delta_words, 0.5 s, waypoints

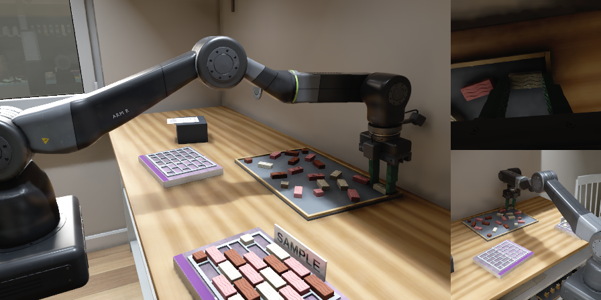R 369 342 727, 11 99 4, 34 0 -94, 40. Base. Camera 370, -1 32 95, 100 2 0

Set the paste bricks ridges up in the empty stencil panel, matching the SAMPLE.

R left 41 up 46 away 12 ccw 1 close 39 B500500500
